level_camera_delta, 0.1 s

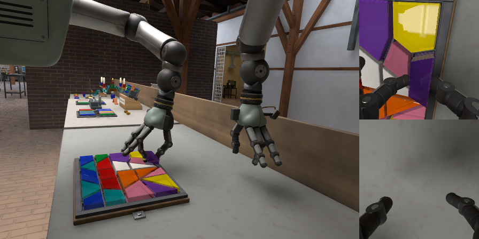R 200 213 632, 0 100 0, 35 0 -94, 73, tips 0 -46 145, 23 102 130, 0 45 147, -23 103 129. L -76 245 682, -20 98 -9, 89 22 41, 23, tips 0 22 145, 23 -79 145, 0 -19 146, -23 -87 142. Base. Camera 298, 1 19 98, 100 -5 0

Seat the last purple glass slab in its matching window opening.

R500500500500500500501t500500500i500500500m500500500r500500500 L500508500500500500485t500490497i500500500m500515495r500497498 B500500500
